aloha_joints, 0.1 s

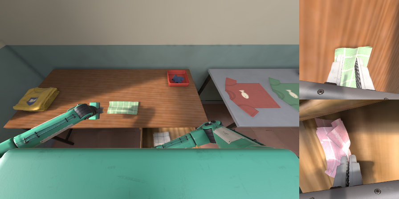R joints 37 17 -118 97 40 -108 -72, 203 -165 688, -1 -67 -74, 0 74 -67, 3. L joints 9 62 -40 116 27 -57 -38, 506 367 865, 53 0 -85, 85 0 53, 22. Torso joints 757. Base. Head 0 54. Camera 126 2 1538, 58 0 -81, 0 -100 0
[0.165, 1.089, -0.703, 2.032, 0.470, -0.993, -0.662, 0.20, 0.646, 0.290, -2.051, 1.691, 0.707, -1.879, -1.261, 0.03, 0.757, 0.000, 0.000, 0.000, 0.001, 0.948]

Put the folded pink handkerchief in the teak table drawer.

[0.165, 1.089, -0.703, 2.032, 0.470, -0.992, -0.662, 0.20, 0.644, 0.284, -2.050, 1.683, 0.706, -1.876, -1.261, 0.05, 0.757, 0.000, 0.000, 0.000, 0.000, 0.949]
